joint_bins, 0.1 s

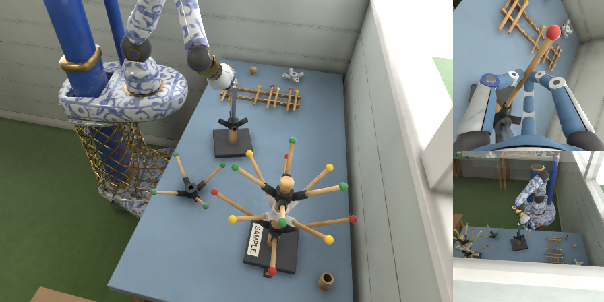R joints -4 24 -55 121 61 79 -83, 425 -108 178, 35 58 -74, 93 -12 34, 4, tips 0 -17 146, 6 4 146, -5 4 145. Torso joints 458. Base. Camera 469 -1070 819, -4 70 -71, 100 7 1

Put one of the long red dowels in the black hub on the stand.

130 126 129 134 134 125 121 11 128 128 128 128 128 128 128 128 128 128 128 128 128
